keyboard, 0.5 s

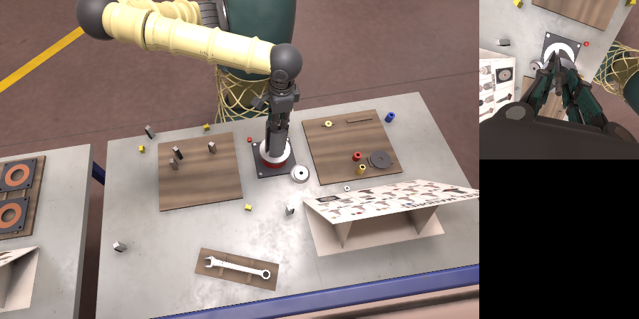R 72 739 506, 0 100 0, -15 0 99, 24. Base. Camera 993, -5 89 45, 100 6 0

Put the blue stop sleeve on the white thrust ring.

> d2 r5 z16
